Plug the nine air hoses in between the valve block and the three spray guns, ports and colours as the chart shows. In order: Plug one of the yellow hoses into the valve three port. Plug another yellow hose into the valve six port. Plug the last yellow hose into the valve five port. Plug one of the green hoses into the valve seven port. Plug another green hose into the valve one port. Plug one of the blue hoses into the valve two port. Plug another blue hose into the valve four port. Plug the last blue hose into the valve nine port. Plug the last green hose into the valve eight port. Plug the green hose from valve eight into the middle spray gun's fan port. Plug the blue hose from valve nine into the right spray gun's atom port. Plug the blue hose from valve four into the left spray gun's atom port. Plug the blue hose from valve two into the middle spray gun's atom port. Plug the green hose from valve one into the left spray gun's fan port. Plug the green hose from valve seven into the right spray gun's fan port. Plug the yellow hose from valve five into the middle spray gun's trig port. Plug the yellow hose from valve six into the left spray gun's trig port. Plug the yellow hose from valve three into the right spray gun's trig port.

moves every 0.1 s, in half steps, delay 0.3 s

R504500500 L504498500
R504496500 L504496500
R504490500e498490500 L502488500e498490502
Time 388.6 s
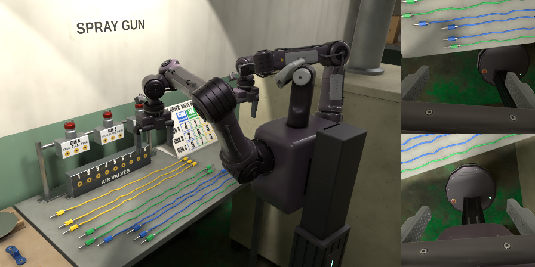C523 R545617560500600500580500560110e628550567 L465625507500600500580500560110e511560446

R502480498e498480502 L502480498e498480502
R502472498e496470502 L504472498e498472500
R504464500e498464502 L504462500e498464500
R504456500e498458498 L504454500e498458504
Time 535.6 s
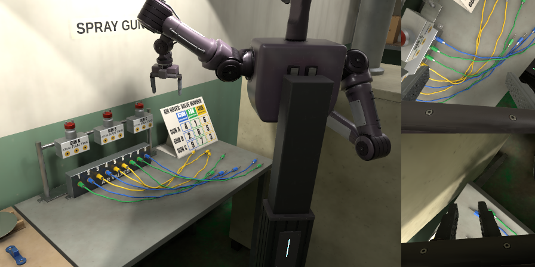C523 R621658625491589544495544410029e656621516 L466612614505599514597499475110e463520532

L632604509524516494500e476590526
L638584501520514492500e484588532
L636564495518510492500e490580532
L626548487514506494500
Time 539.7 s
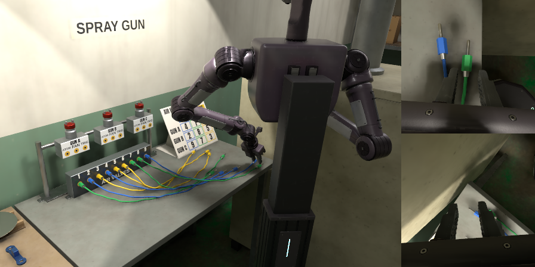C523 R621658625491589544495544410029e657621516 L579698627534587536572500431028e485612577

L498498498
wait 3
L504510504
L508522512
L512532514
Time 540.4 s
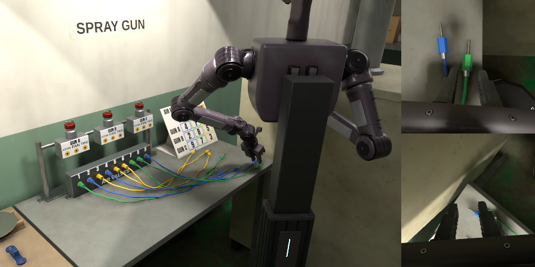C523 R621658625491589544495544410029e657621516 L578698627534587536572500431028e484612577

L514536516
L514532512
L510522508
L504510502
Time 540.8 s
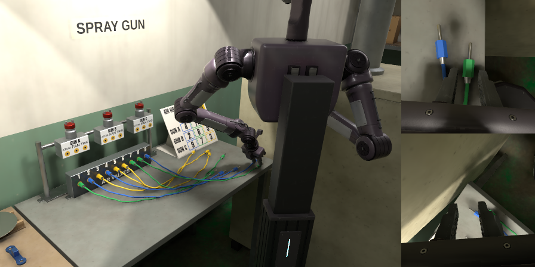C523 R621658625491589544495544410029e657621516 L580702629534587536572500431028e488614578

hold
hold
L500500498500500498472
hold
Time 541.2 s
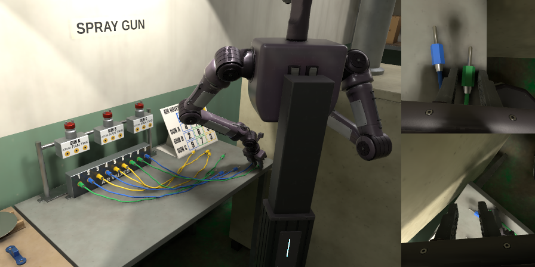C523 R621658625491589544495544410029e657621516 L582707632534587536572500431028e492616579

hold
hold
L500498498
hold
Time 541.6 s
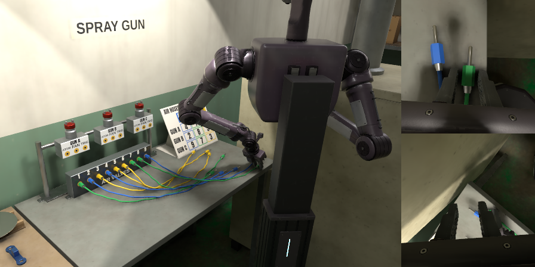C523 R621658625491589544495544410029e657621516 L582708632535586536572500431028e492616579

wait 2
L498482496e492492506
L494462494
L490440492
L490422486
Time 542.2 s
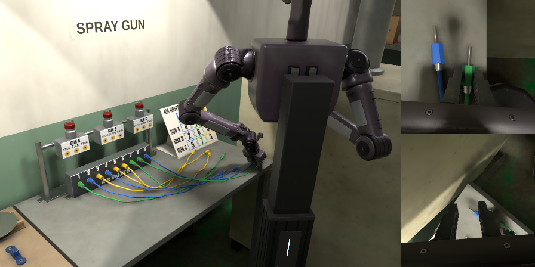C523 R621658625491589544495544410029e657621516 L582708632535586536572500431016e492616579

L484408482500498500500
L474402480500494500500e458468492
L454410476498488500500
L432426475498482502500
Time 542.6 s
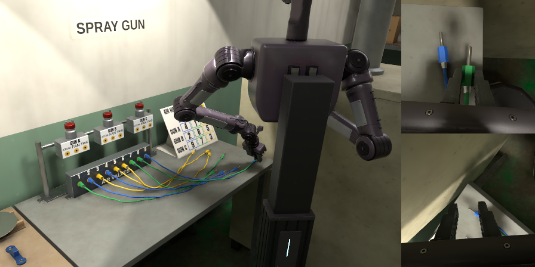C523 R621658625491589544495544410029e657621516 L580695630535586536572500431016e486612578

L412448471500476500500
L400466469500470500500
L394476467500468500500
L394478467500468500500
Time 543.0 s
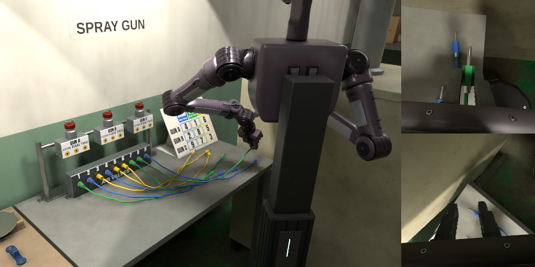C523 R621658625491589544495544410029e657621516 L570676625532587538578500437016e474604573

L396480467500468500500
L396480469500470502500
L396480469500470502500
L396478467500468500500
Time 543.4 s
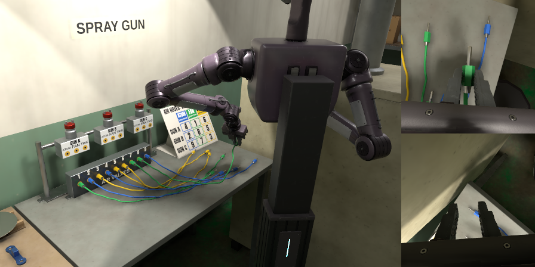C523 R621658625491589544495544410029e657621516 L550670620524587544589499454016e460590559

L396478465500468500500
L396480465502468500500
L396480467502468500500
L396478467500470502500e510412460
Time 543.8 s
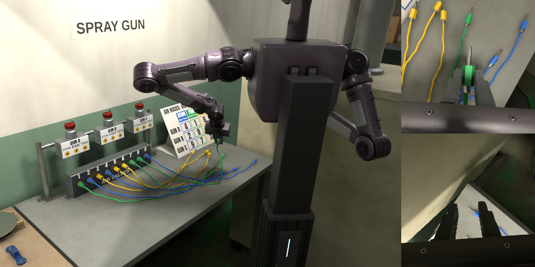C523 R621658625491589544495544410029e657621516 L524665612511587548598499479016e453570546

L398478465500470502500e516418462
L398478465500468500500
L396478465500468500500
L396478465500468502500
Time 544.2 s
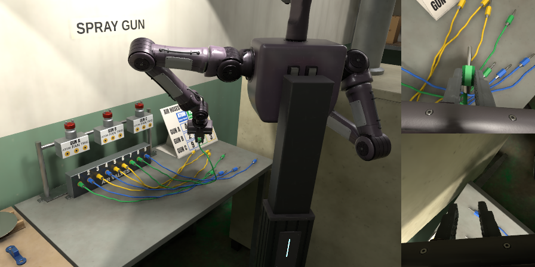C523 R621658625491589544495544410029e657621516 L501661605499587550600499503016e453548537

L396478465500470502500
L396478465500470500500
L396478463500468500500
L396478463500468502500
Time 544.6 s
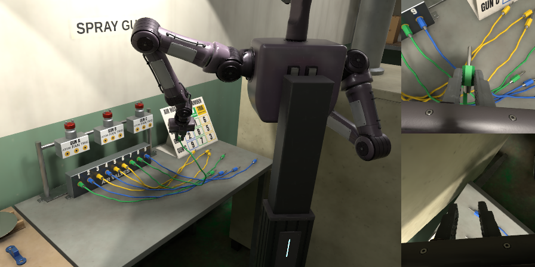C523 R621658625491589544495544410029e657621516 L480657599489587549597499524016e458532531

L398478463500468502500
L398478463500468500500
L398478463498470500500
L402482465500470500500
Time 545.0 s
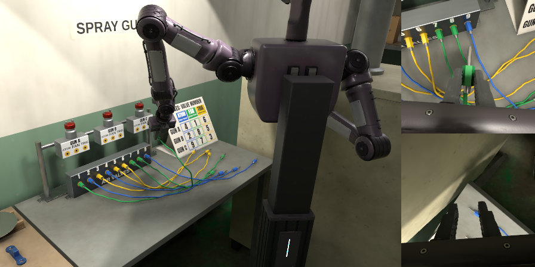C523 R621658625491589544495544410029e656621516 L454652590476587544587500549016e463523527

L420504467500474502500
L442526471500480502500
L470534482500488502500
L494530490
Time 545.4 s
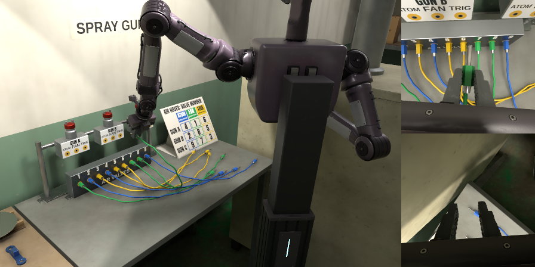C523 R621658625491589544495544410029e656621516 L431647583466587537573499568016e466520524

L504516496
hold
hold
L504498498
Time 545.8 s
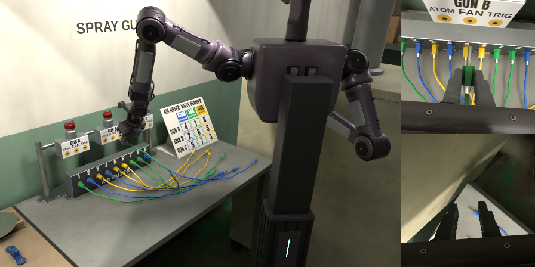C523 R621658625491589544495544410029e656621516 L422654579462586533566500575016e462525526

L502500498500500498500
hold
L496498504
L484496514
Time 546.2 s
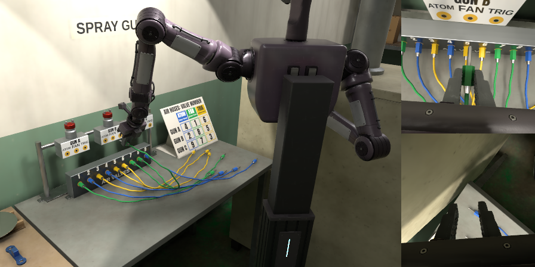C523 R621658625491589544495544410029e656621516 L423655579462586533566500575016e462526526

L474498518500498500500
L474498518
L482498514
hold
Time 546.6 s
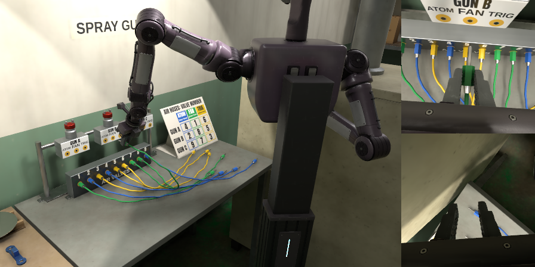C523 R621658625491589544495544410029e656621516 L421655580463587533566500575016e461526526

hold
hold
hold
hold
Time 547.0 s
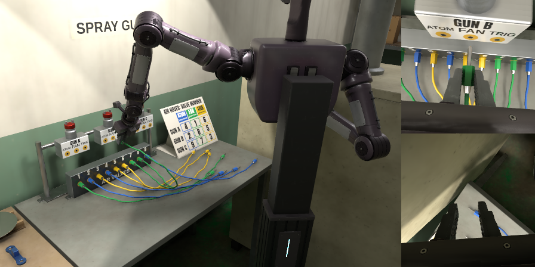C523 R621658625491589544495544410029e656621516 L417655584463587533565499576016e460528527

L504498498
hold
hold
hold
L498496500
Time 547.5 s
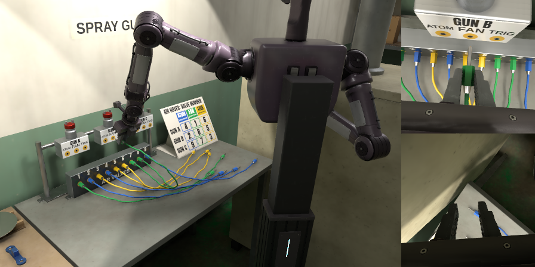C523 R621658625491589544495544410029e656621516 L417655583463587533565499576016e460528527

L492496504
L490498506500500502500
L490498506
L490498508
L492498508
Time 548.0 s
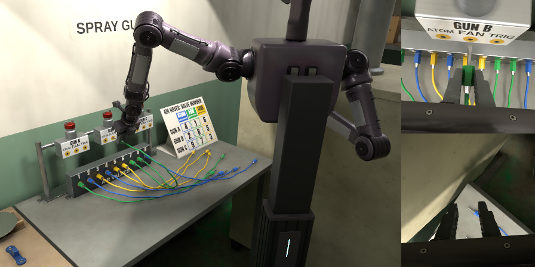C523 R621658625491589544495544410029e656621516 L416655584463587533565499576016e460529527

L494498506
L494496504
L496498502
hold
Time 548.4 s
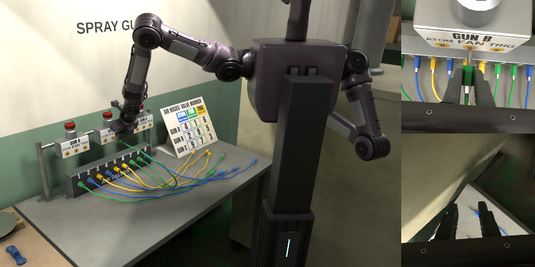C523 R621658625491589544495544410029e656621516 L413655586462587533565500576016e459530528

hold
hold
L494498504
L486498512
L480498518
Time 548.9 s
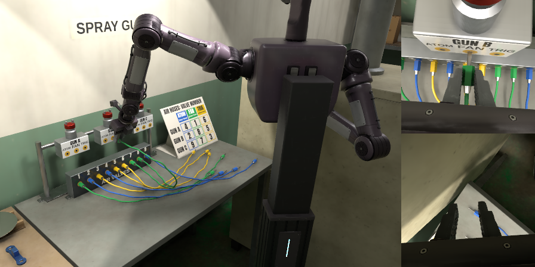C523 R621658625491589544495544410029e656621516 L412655587462587533565500576016e459531528

L474498522
L474498520
L468498526
L464498528
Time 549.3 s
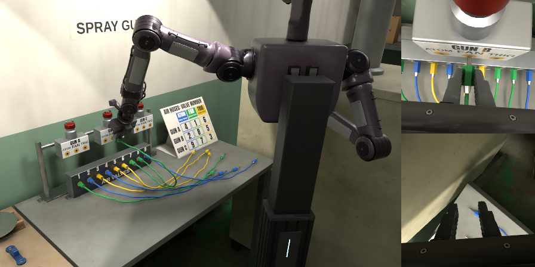C523 R621658624491589544495544410029e656621516 L411655588463587532565500576016e458532529

L462498530
hold
hold
L482498514
